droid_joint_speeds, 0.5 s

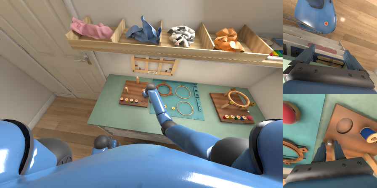R joints -17 20 78 1 -82 -4, 590 -53 875, 25 9 -97, -37 93 0, 28. L joints -3 -46 136 0 -90 2, 161 212 877, 0 0 -100, 0 100 0, 94. Torso joints 752. Base. Camera 100 0 1665, 55 0 -84, 0 -100 0

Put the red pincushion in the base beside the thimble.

[0.19, -0.09, 0.32, -0.02, -0.53, 0.10, 0.34, 0.00, 0.00, 0.00, 0.00, 0.00, 0.00, 0.00, 0.000, 0.000, 0.000, 0.000]
